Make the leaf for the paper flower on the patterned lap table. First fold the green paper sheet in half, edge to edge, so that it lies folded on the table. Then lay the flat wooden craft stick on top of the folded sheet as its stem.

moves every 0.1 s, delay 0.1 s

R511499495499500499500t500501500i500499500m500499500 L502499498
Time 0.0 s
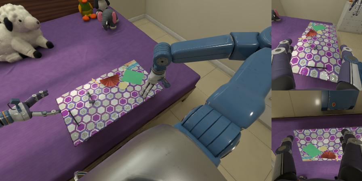C557 R524633342500600501419501441126t500425646i512574647m488574647e602552320 L392634320566538565571499430126t500575645i512426647m488426647e390546243

R502489501499503504500t500512500i500488500m500488500 L499499498
R488477510500507509500
R482470521500510512500t500511499i500489499m500489499 L500499498
R484469529501513511500t500507499i500490499m500490499
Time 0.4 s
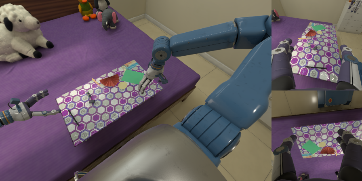C557 R518627346492600501416494446110t500436646i512563647m488563647e597540320 L391634320565538565571499430126t500575645i512426647m488426647e390546243

R490471535502516510500t500506500i500496500m500496500
R496474539503518508500t500506500i500495500m500495500
R499479541502518504500t500501500i500498500m500498500
R500482543502517502500t500505502i500489501m500489501
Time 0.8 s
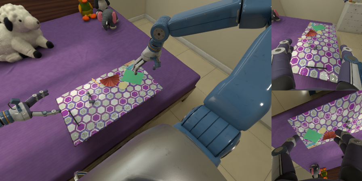C557 R511615364481598508407484468096t500443646i512556647m488556647e589525316 L391634320565538565571499430126t500575645i512426647m488426647e390546243

R499484545502517500500t500501500i500498500m500498500
R499487546501518498500t500504500i500496500m500496500
R498491548500518497500t500518499i500488500m500488500
R496494549499518496500t500500499i500502500m500502500
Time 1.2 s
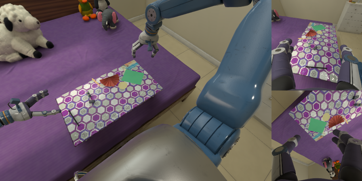C557 R509609386485598514401486494087t500446646i512550647m488550647e571514319 L391634320565538566571499430126t500575645i512426647m488426647e390546243

R491501546498516496500
R484509542495515495500
R480515530493513496500
R478520517492509497500t500499500
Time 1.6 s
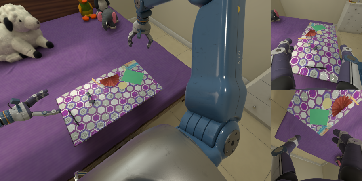C557 R502610407495599510402494518089t500446645i512552647m488552647e545518328 L391634320565538566571499430126t500575645i512426647m488426647e390546243

R483519507493505498500
R489514502495503499500
R496507499498502500500
R501502497
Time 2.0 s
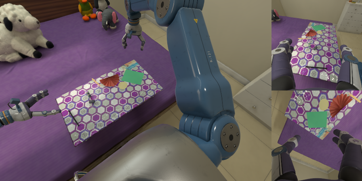C557 R494618411498600500403498525090t500446645i512553647m488553647e529532335 L391634320565538566571499430126t500575645i512426647m488426647e390546242

R504499497500501500500
hold
R504499497
hold
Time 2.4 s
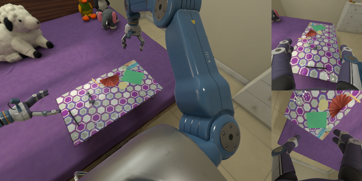C557 R494618411498600500403498526090t500446645i512553647m488553647e528533336 L391634320565538566571499430126t500575645i512426647m488426647e390546243

hold
hold
R505498495
hold
hold
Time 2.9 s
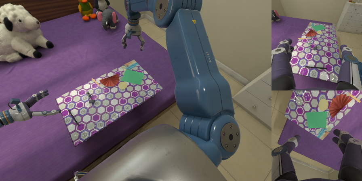C557 R494618411498600500403498526090t500446645i512553647m488553647e528533336 L391634320565538565571499430126t500575645i512426647m488426647e390546243

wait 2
R503501496
R503502496e485529509 Le501518510
R503504496e485531509 Le502519509
R504506497e485534509 L500498498e502519508
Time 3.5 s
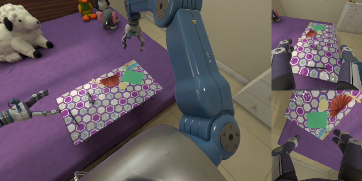C557 R494618411498600500403498526090t500446645i512553647m488553647e528533336 L391634320565538566571499430126t500575645i512426647m488426647e390546243

R504507497e485535509 Le502519508
R503509497e485537508 Le502520508
R503511497e485539508 Le502521507
R503512497e486540508 Le502521507
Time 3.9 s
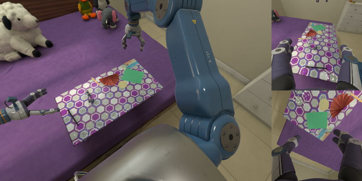C557 R494619411498600500403498526090t500446645i512553647m488553647e528533336 L391630320565538566571499430126t500575645i512426647m488426647e390543241

R503514497e486542508 Le503521507
R503515497e486543508 Le503521507
R503517496e486544508 Le503522507
R503518496e486544508 Le503522507
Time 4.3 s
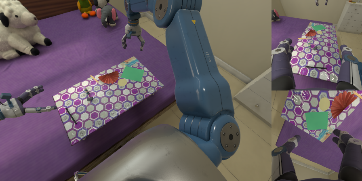C557 R494618411498600500403498526090t500446645i512553647m488553647e528533336 L391623320565538566571499430126t500575645i512426647m488426647e391538239

R503519497e486545509 L501498498e503523507
R503519497e486545509 Le503523507
R503521497e486545508 Le503524507
R503521497e486546509 Le503524508
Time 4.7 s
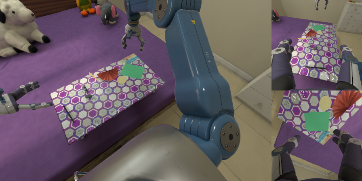C557 R494619411498600500403498526090t500446645i512553647m488553647e528533336 L391614321565538566571499430126t500575645i512426647m488426647e392532236

R503521497e486546509 Le502524508
R503520497e487544508 Le502524509
R503518497e487543508 Le502524509
R503517497e487543508 Le502524509
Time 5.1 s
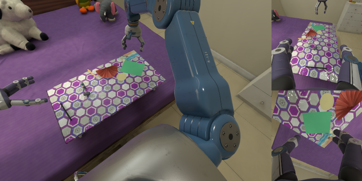C557 R494620411498600500403498526090t500446645i512553647m488553647e527534337 L391606321565538566571499430126t500575645i512426647m488426647e394527233

R503517497e487542507 Le502524510
R503517497e487542507 Le502524510
R503516497e487542507 Le502524510
R503517497e487543507 Le502525511
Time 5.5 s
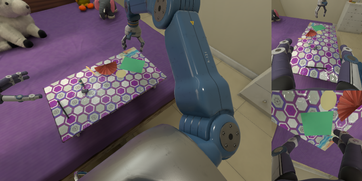C557 R494620411498600500403498526090t500446645i512553647m488553647e527534337 L391598321565538566571499430126t500575645i512426647m488426647e395523230

R502518497e487543507 Le502525511
R502517497e487542507 L500499499e502525511
R503516497e488541507 Le501525512
R503515497e488541507 Le501525512
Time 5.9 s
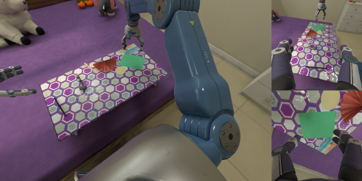C557 R494620411498600500403498526090t500446645i512553647m488553647e527534337 L391589321565538566571499430126t500575645i512426647m488426647e397519228

R503513497e488540507 Le501525512
R502511497e488538507 Le500523512
R502509497e488534507 Le499521514
R502508497e488532507 Le498519515
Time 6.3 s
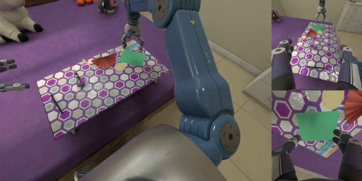C557 R494618411498600500403498526090t500446645i512553647m488553647e527534337 L391581321565538566571499430126t500575645i512426647m488426647e399516226

R503507497e488530508 L501500498e498518515
R503505497e488528508 Le497517516
R503503497e488526507
hold
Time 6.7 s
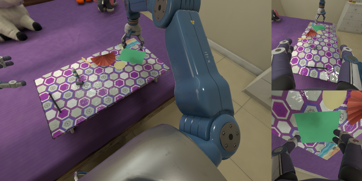C557 R494618411498600500403498526090t500446645i512553647m488553647e527534337 L391578321565538566571499430126t500575645i512426647m488426647e400515225

hold
hold
R501508498
R500517498
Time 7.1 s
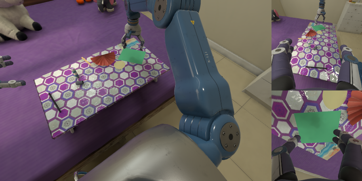C557 R494618412498600500403498526090t500446645i512553647m488553647e527534337 L391577321565538566571499430126t500575645i512426647m488426647e400514225

R500520498501500499500
R500519498
R501510498
R502502497
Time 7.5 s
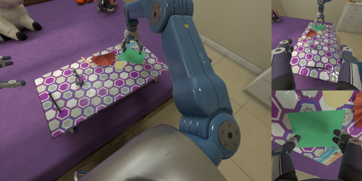C557 R493627412499600500403499526090t500446645i512553647m488553647e525538339 L391578321565538566571499430126t500575645i512426647m488426647e400514225

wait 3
R503499497
R503502497500501499500
R503507497
R503510497499500499500
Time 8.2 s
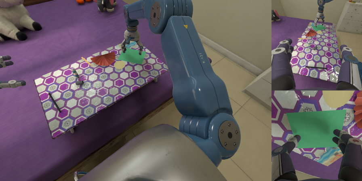C557 R493628412500600500403500526090t500446645i512553647m488553647e524539339 L391578321565538566571499430126t500575645i512426647m488426647e400515225

R503509497
R503507497
R503505496
R503504496
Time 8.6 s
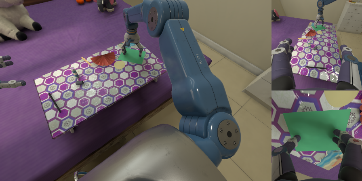C557 R493632412500600499403501526090t500446645i512553647m488553647e523542340 L391578321565538566571499430126t500575645i512426647m488426647e400514225

R503504497
R503503497
hold
Ri500501500
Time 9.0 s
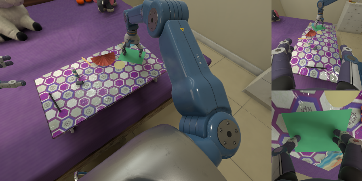C557 R492633412499600500403499526090t500446645i512553647m488553647e523542340 L391578321565538566571499430126t500575645i512426647m488426647e400515226

Rm500501500
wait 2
R503502497500501499500t500505500i500495500m500495500
R503502498500501500500
Rt500505500i500495500
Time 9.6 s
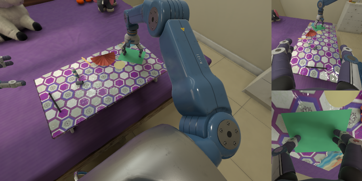C557 R492633412499600500403499526087t500448645i512552646m488552647e524542340 L391578321565538566571499430126t500575645i512426647m488426647e400515225

R504501498500500499500i500495500m500495500
Ri500496500
R503502498t500498500i500499500m500499500
Rt500502500i500496500m500496500
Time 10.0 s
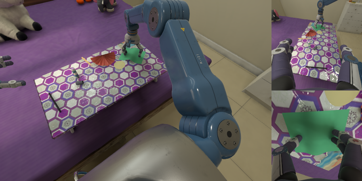C557 R493633413499600500403499526080t500451645i512548646m488548646e524542340 L391578321565538566571499430126t500575645i512426647m488426647e400515225

Rt500507500i500493500m500493500
Rt500510500i500491500m500492500
Rt500509500i500492500m500492500
Rt500508500i500493500m500493500
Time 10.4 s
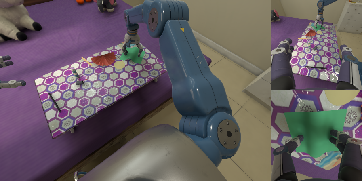C557 R493633413499600500403499526070t500456645i512542646m488543646e524542340 L391578321565538566571499430126t500575645i512426647m488426647e400515225

Ri500494500m500494500
hold
Ri500496500m500496500
hold
R503501497t500502500
R503497497t500506499i500495500m500495500
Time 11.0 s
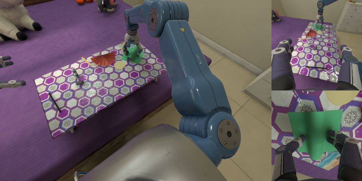C557 R493633413499600500403499526058t500461645i512536646m488536646e524543340 L391578321565538566571499430126t500575645i512426647m488426647e400515225

R503492496t500509499i500493500m500493500
R503489496t500509499i500493500m500493500
R503489497t500508499i500493499m500493499
R503490497t500507499i500493499m500493499
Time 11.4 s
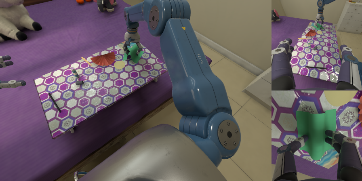C557 R493630413499600500403499526043t500469644i512529646m488530646e524541340 L391578321565538566571499430126t500575645i512426647m488426647e400515225

R503492497t500506499i500493499m500493499
R503493497t500505500i500494500m500494500
R502492497t500505500i500495500m500495500
R502492497t500505500i500495500m500495500
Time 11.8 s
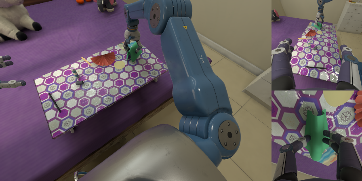C557 R493627413499600500403499526029t500476644i512522645m488522645e525540339 L391578321565538566571499430126t500575645i512426647m488426647e400515225

R503492497t500505500i500495500m500495500
R503492497t500504499i500495499m500495499
R503492496t500504499i500495499m500496499
R502492496t500504499i500496499m500496499
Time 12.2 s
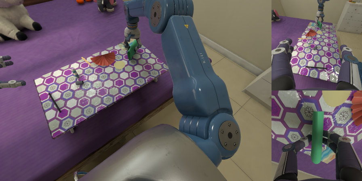C557 R493624413499600500403499526018t500482643i512517645m488517645e525538339 L391578321565538566571499430126t500575645i512426647m488426647e400515225

R502492496i500497500m500497500
Rt500503500m500497500
R503498497i500498500
Rt500502500i500497500m500497500
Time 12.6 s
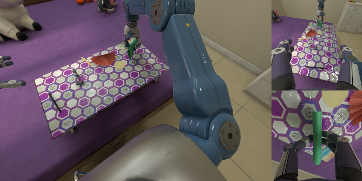C557 R493621413499600500403499526011t500486643i512513645m488513644e525537338 L391578321565538566571499430126t500575645i512426647m488426647e400515225

Rt500502500
Rt500502500i500497500m500497500
Rt500503500i500497500
Rm500498500
R502499497t500503500i500497500m500498500
Rm500497500
Rt500502500i500498500
